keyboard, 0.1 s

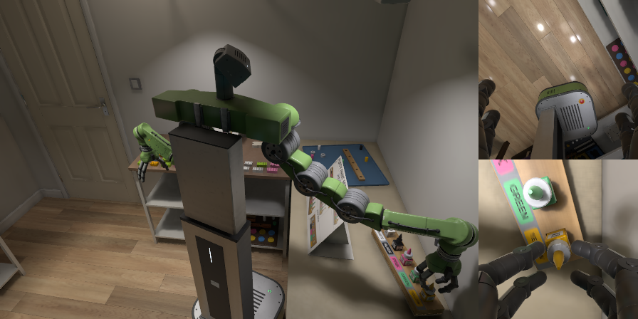R 619 940 623, -1 100 0, 96 1 -26, 26, tips 18 -21 147, 18 21 146, -18 21 146, -18 -21 147. L -518 899 1318, 0 100 0, 73 0 68, 126, tips 18 74 147, 18 -74 147, -18 -74 147, -18 74 147. Base. Camera 1061, -3 54 84, 100 5 0

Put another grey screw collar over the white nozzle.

R> r21 w2 x1
